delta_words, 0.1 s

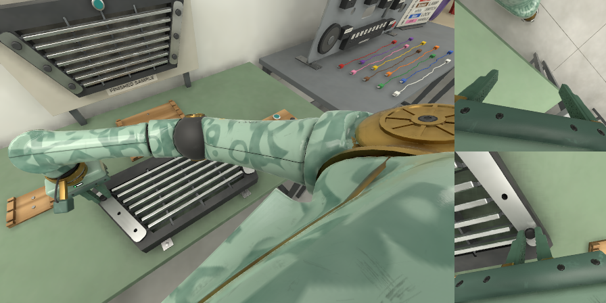R -348 485 214, 0 100 1, -83 0 -55, 18. L -415 413 -115, 0 100 0, -46 0 -89, 110. Base. Head -44 53. Camera 545, 0 80 61, 100 0 0

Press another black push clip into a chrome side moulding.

R right 0 tipaway 0 close 18 L right 0 open 1 B500500500 E500500
